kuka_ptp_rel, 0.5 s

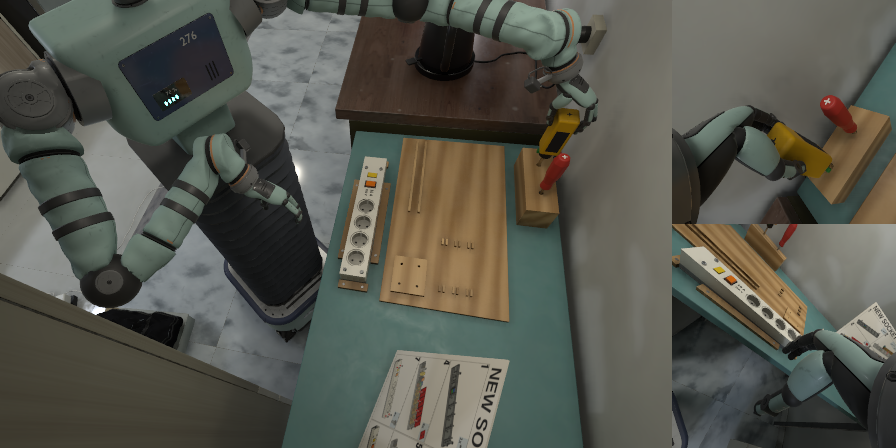R joints 51 29 -82 133 53 -115 120, 271 5 120, 0 0 -100, 91 42 0, 74, tips 12 -4 104, 18 83 105, 3 83 105. L joints 52 62 -35 51 79 -67 36, 601 551 208, -1 0 -100, -93 -36 1, 37, tips 13 -14 105, 19 -65 105, 4 -63 105. Torso joints 370. Base. Camera 731 -160 819, -42 28 -86, 68 73 -9

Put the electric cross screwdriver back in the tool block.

R: PTP_REL {A1 0.03, A2 -0.05, A3 0.02, A4 -0.08, A5 0.03, A6 0.02, A7 -0.02}
L: PTP_REL {A1 -0.40, A2 -0.73, A3 -0.11, A4 -0.88, A5 -0.58, A6 1.22, A7 -0.65}
L: GRIP(38.3)
L: SET_thumb({thumb_x -2.9, thumb_y 26.2, thumb_z 6.1})
L: SET_index({index_x 1.3, index_y -19.1, index_z 4.0})
L: SET_middle({middle_x -0.1, middle_y -6.3, middle_z 1.8})
